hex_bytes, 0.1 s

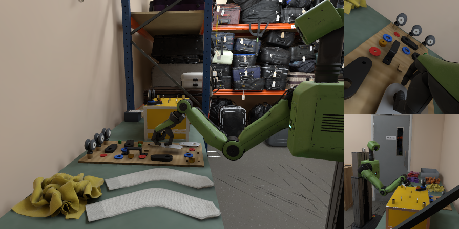R -48 357 967, 0 100 0, -99 0 16, 7, tips 18 31 107, 18 61 108, 7 44 64, -10 42 57. Base. Camera 391, 0 20 98, 100 0 0

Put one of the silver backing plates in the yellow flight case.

7FF8027CB800800800F4E8008008008008008008007F8815800800800800800800
